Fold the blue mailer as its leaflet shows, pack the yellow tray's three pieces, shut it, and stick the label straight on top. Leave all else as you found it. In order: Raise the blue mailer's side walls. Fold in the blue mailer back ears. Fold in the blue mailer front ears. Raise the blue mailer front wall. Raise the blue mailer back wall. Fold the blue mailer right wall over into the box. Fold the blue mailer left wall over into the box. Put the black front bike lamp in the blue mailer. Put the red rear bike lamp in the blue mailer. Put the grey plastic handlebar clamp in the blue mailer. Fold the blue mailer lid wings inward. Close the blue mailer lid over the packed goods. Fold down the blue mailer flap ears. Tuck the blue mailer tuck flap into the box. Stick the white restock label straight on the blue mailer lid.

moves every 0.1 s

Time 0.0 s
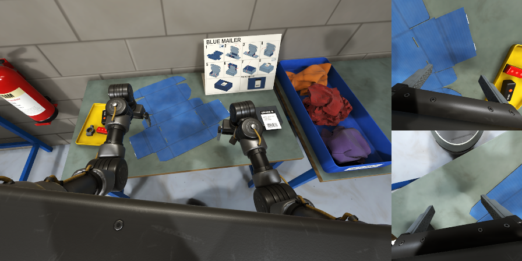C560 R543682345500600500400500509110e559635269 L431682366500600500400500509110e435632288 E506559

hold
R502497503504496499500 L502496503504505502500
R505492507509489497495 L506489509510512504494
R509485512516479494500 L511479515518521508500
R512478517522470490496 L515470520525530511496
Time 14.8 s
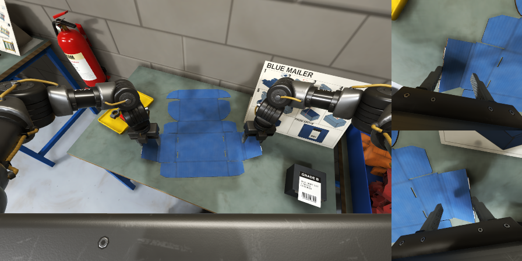C558 R564674344498600500600502503068e612581315 L452674341502600500600498504068e400581319 E500558

R477486500 L523486501
R491491502 L509491502
R503494507500499503510 L495494506
R498499522500500502508 L498499521500500498510
R483503536500500501505 L511503537
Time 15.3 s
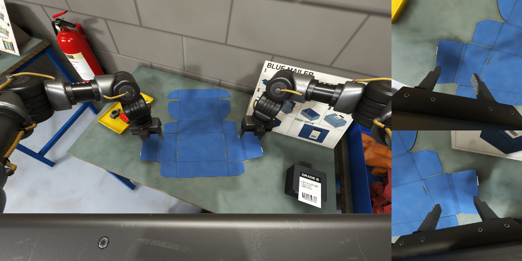C558 R560669347494600500600506503074e611578316 L456669344506600500600494503075e401578320 E500558

R470507545 L522508548500500500490
R468511548500500500512 L525510551
R472516540 L522516542
R478521528 L517521529
R487524514 L511525514
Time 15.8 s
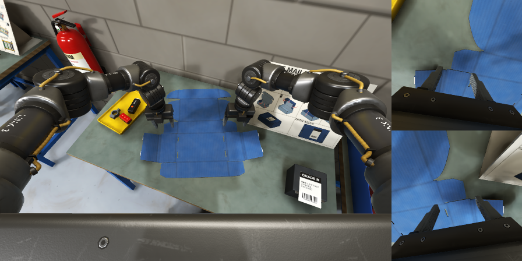C558 R546675367494600499600506503086e585580324 L466676364506600499600494503065e424580325 E500558

R493523504 L506523504
R498516500 L502515500
L500506500
hold
hold
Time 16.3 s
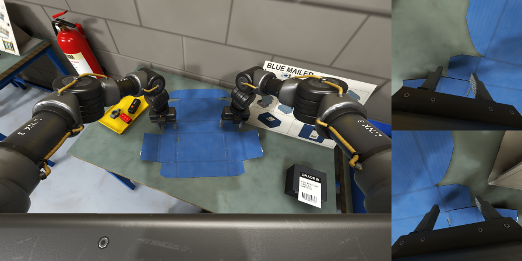C558 R544682368494600500600506503086e579584324 L468682366506600500600494503065e430584324 E500558

hold
hold
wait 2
L499500499
hold
hold
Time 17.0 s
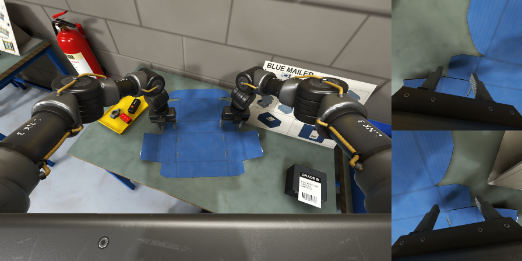C558 R544682368494600500600506503086e579584324 L467682366506600500600494503065e429584325 E500558

hold
R499503500 L502503500
R498506501 L504505501500501499500
R498508500 L505507501
R499507500 L503507501
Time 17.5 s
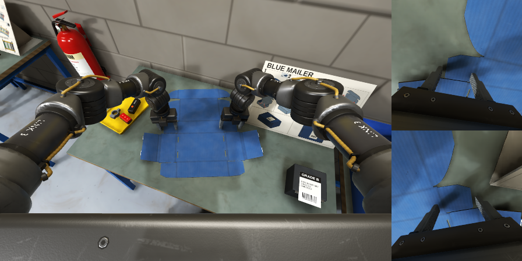C558 R544684368494600500600506503086e578585324 L469684366507600500600493503065e431585324 E500558

R496504500 L504505500
R493501500 L507502500
R491500500 L509500500
R491499500 L510499500
R492494500 L509494500
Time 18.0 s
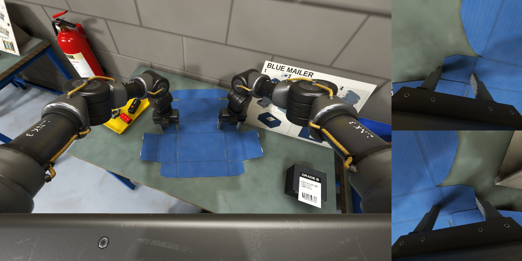C558 R542685368495600500600505503088e575586324 L471685366505600500600495503067e434585324 E500558

R491487500 L510487500500500499500
R488480499 L512480500
R485478499 L515478500
R483479499 L517479500
R482482500 L517482500
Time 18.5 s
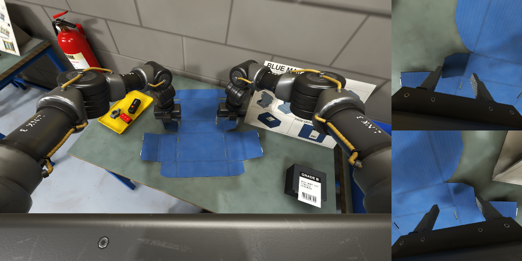C558 R539675369497600500600503503088e576581326 L474675367504600500600496503067e434580327 E500558

R486490500 L514489500
R492498500 L508497500500500496500
R502502500499500507500 L497502500500500492500
R511504500499500511496 L488505499500500486496
R520509501499500517500 L480509499500500478500
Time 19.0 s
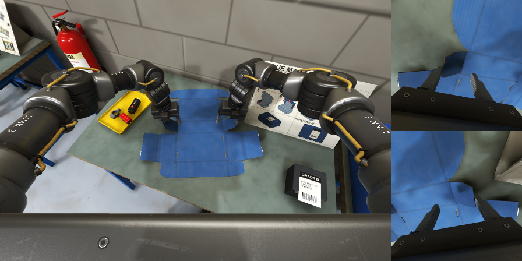C558 R540674368487599499599513503083e581580325 L473674366517599500599483503064e426580325 E500558

R523511501499500520497 L477511500501500473494
R517515500500500520500 L483514500501500473500
R505515499500500517500 L495514500501500477500
R493510499500500511500 L508509500501500486500
R486500501500500505493 L516499501
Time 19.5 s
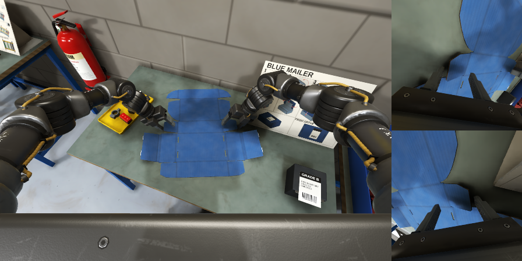C558 R543680368461592498592539503075e593587320 L470679366550587501587450502060e408590317 E500558

R483487500500500503500 L519486501
R483478499500500504482 L519478500500500500489
R477476499500500507500 L526478499
R470481499500500510480 L533483500500500499480
R464495499500500508500 L540494501
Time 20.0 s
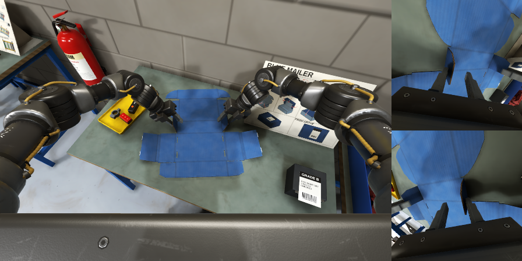C558 R532671368452587498587548503040e594586320 L482671367550586502586450502040e412587320 E500558

R462508499500500504493 L541506502500500500495
R466517499 L536515501
R474520499 L527519501
R483519499 L518519500
R490514499500500500503 L510515500
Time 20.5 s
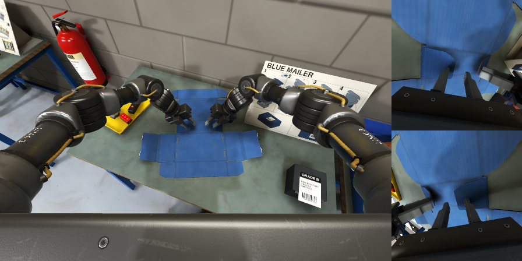C558 R518679368450587498587550503035e582591321 L497678367550586501586450502036e428591321 E500558

R502501500 L498502499
R513486500500500499511 L486486499500500501510
R528472501500501494500 L472473500500500505500e470479506
R538466498500500489510 L462467497500500510520
R544467489501500485500 L457467486499500516500
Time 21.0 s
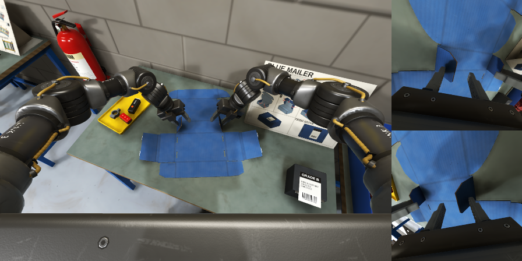C558 R529669367459591499591541503056e590585321 L486669366542591502591458502055e419585322 E500558

R545473475500500482508 L457472472499500519509
R539483459500500482500e535482494 L464483457499500518500
R532492447500500484500 L471493445499500516500
R523503440500500487500e526498489 L480504438499500513500
R516512438500499490500e519501491 L487512437499500510500e490507493
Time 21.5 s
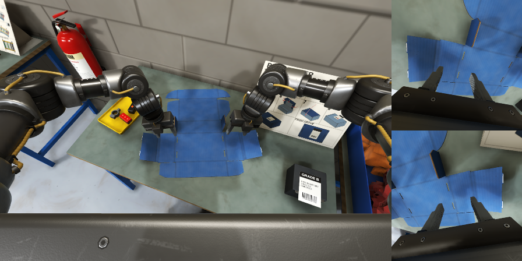C558 R546664345484599500599516503064e607578318 L471664342516599501599484503063e406578321 E500558

R512518438499499492500e513506491 L492518437499500508500e497505497
R510521439499500493500e509513490 L494521438499500507503e502509497
R506524449499500495500 L496524449499500505500e506517495
R504528459500500496500 L498528460499501504500
R500530477 L501530477
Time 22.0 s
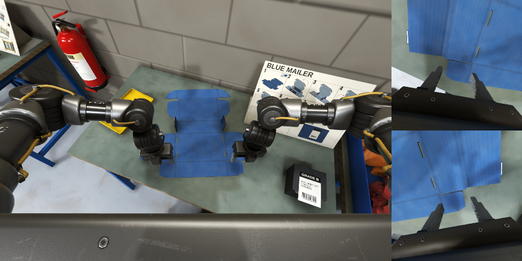C558 R549676320494600500600506503064e611585313 L469676317507600500600493503066e406585319 E500558

R498528491 L503528491500500501500
R498518499 L502518499
hold
hold
hold
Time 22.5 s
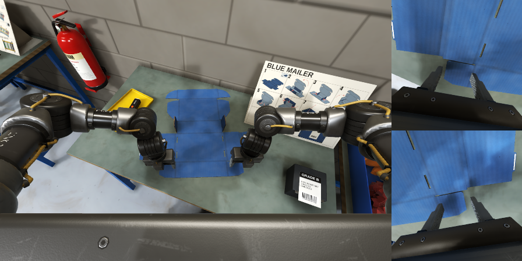C558 R549682318494600500600506503064e609590311 L469682316506600500600494503066e408591317 E500558

hold
hold
R496503500 L499503500
R493506500 L498506500
R494508500 L498508500
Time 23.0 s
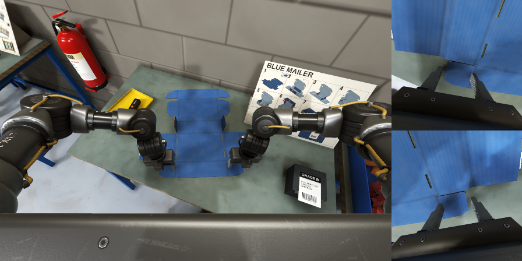C558 R547683318494600500600506503064e608591311 L469683316506600500600494503066e408591316 E500558

R497507500 L500507500
R496504500 L504505500
R493502500 L507501500
R491500500 L510500500
R490499500 L510499500
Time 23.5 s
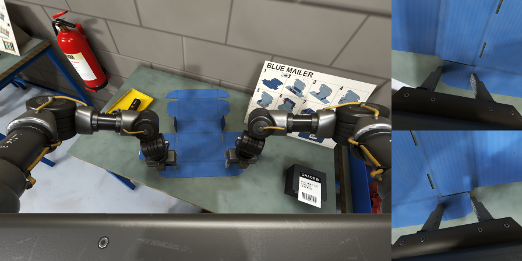C558 R545685318495600500600505503066e605593312 L471685316505600500600495503067e410593316 E500558

R492493500 L508494500500500499497
R491487500 L509487501500500498497
R488480500 L512480501500500498500
R485478499e492484512 L515477500
R482478499500500503508e490479515 L518478500e511483511
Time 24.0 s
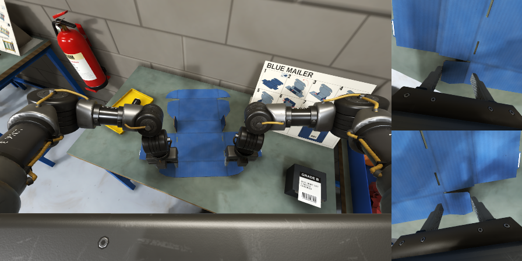C558 R543677319497600500600503503067e603589316 L473677316504600500600496503068e413589319 E500558

R482482499e491483512 L518481500e510484510
R486490500 L514489500
R493498500499499504500 L507497500500500496500
R503502500499499508500 L497502500500500492500
R511504500499500514507 L488505499500500486496
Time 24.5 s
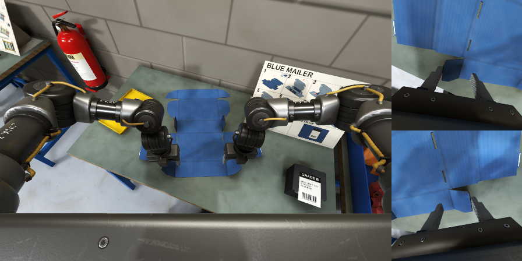C558 R541674318491600499599509504066e602584318 L474673316509600500600491503066e413585321 E500558

R519508500499501522500 L481509498500500478500
R522511500499501527505 L478511498501500473495
R516514500500500527500 L484513499501500473500
R506514500501500524500 L494514500502500476500
R493508500501500515500 L507508502501500485500
